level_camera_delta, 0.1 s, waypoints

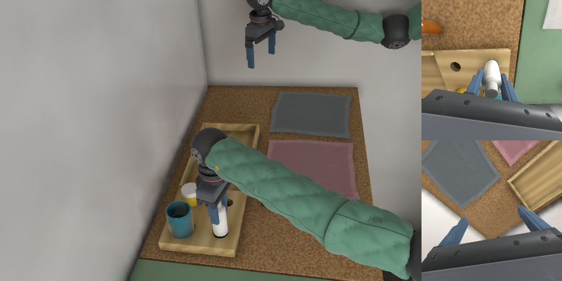R 107 631 1298, 0 100 0, -64 0 -77, 110. L -57 773 740, 0 100 0, -45 0 -89, 37. Base. Camera 875, -6 59 80, 99 10 0

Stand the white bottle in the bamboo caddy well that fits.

R500500500500500500500 L500506500500501500496
